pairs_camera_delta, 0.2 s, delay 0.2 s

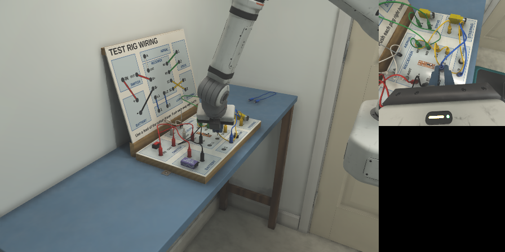R 93 7 1055, 13 46 88, 98 8 -18, 11. Base. Camera 1346, 0 -90 -43

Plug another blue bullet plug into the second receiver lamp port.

position x=-1 y=+7 z=+2 grip=-10 | base forward=+0 left=+0 turn_left=+0.0
